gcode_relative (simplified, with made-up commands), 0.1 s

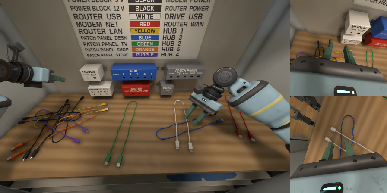R 468 -203 107, -27 42 -87, 84 54 0, 34. L 592 394 240, 77 -5 -64, -8 -100 -2, 34. Base. Head 0 40. Camera 185 0 482, 76 0 -64, 0 -100 0

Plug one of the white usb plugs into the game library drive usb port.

T1 G91 G1 X-6.8 Y8.0 Z-6.5 A1.5 B1.3 C6.5 S34.0
